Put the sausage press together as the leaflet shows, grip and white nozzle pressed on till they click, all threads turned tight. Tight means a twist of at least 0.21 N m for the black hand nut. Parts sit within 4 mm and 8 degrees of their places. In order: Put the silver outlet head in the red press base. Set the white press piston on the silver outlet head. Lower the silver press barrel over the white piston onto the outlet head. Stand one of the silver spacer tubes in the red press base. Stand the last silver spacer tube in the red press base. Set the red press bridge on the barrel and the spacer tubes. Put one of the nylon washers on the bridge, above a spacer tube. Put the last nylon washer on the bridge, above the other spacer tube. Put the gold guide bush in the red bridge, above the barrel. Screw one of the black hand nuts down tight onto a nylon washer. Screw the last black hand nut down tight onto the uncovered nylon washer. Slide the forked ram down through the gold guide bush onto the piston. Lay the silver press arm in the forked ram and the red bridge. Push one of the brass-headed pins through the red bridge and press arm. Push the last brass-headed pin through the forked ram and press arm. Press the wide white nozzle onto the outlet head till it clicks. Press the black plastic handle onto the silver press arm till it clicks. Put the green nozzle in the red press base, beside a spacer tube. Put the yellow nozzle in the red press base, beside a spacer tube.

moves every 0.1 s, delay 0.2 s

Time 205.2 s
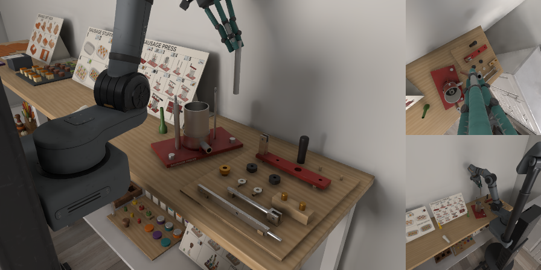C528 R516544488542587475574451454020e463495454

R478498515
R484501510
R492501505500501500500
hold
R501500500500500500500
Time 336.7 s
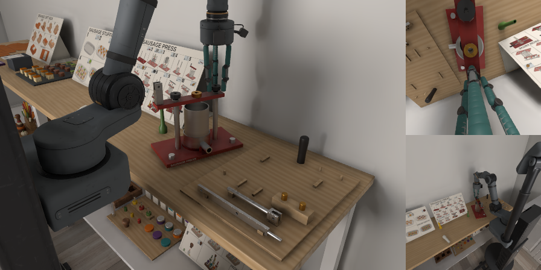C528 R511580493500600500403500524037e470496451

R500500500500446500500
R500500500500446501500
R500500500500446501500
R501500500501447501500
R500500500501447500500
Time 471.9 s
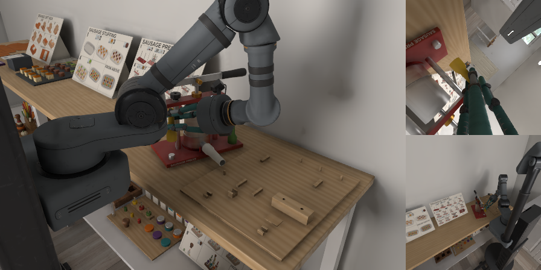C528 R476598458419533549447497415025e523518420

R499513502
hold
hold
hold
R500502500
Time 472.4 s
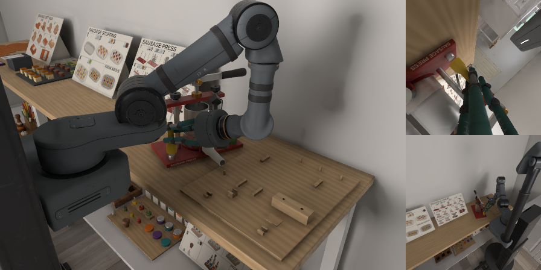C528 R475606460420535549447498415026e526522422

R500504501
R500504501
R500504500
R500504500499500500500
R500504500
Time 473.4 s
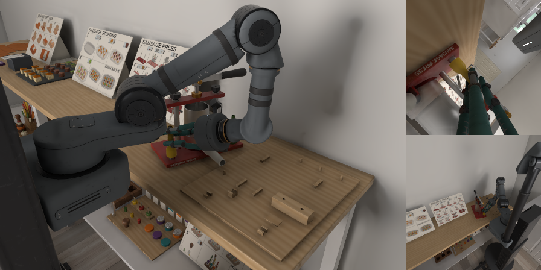C528 R475610460420535549447497415025e528526422

R500505500
R500504500
R500504500500500499500
hold
hold
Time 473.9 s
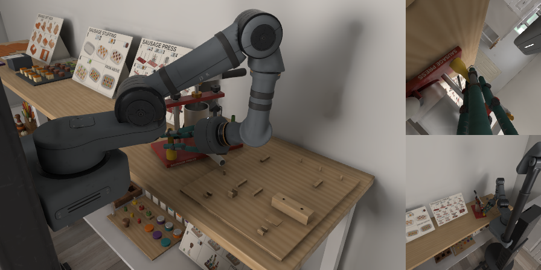C528 R475612460420535549447497415025e529528423

hold
R500500500500500500515
hold
hold
hold
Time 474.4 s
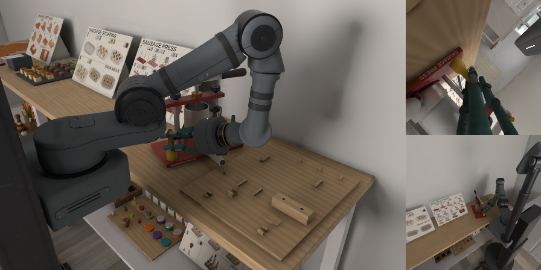C528 R475613460420535549447498415033e529528423

hold
hold
R505498497
R512495492
R519491487500500500539
R525487484
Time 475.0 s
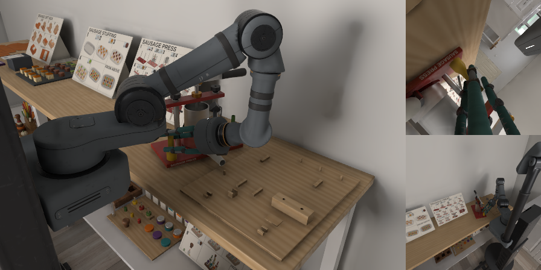C528 R476612459420535549447497415041e529527421

R530482482
R535476479
R537472477
R537471476
R532475480
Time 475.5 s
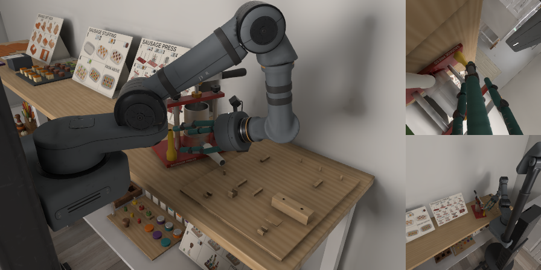C528 R492602449421536549447497415069e527520409

R522482487
R512490493
R505496498
R501499500
hold
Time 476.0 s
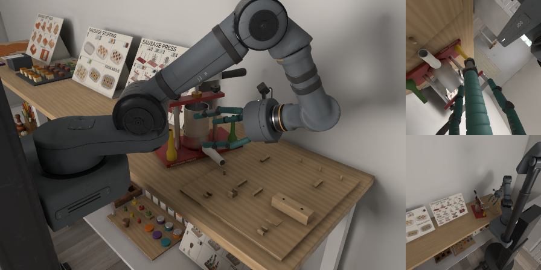C528 R505592441420536549447497415080e527519403

hold
hold
hold
hold
hold
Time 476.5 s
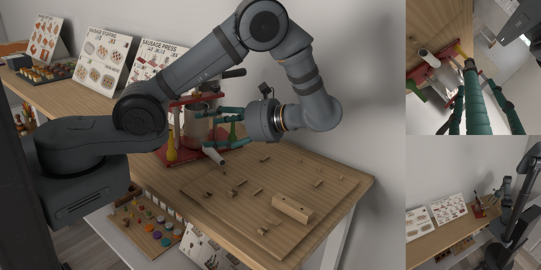C528 R505592441420535549447497415080e527519403

hold
hold
hold
hold
hold
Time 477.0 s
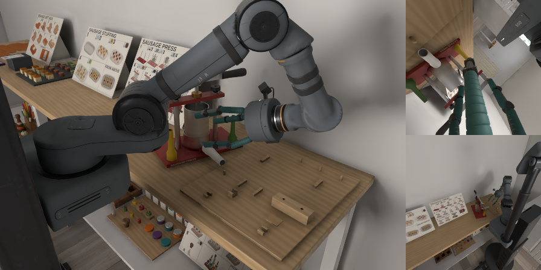C528 R505592441420535549447497415080e527519403

done
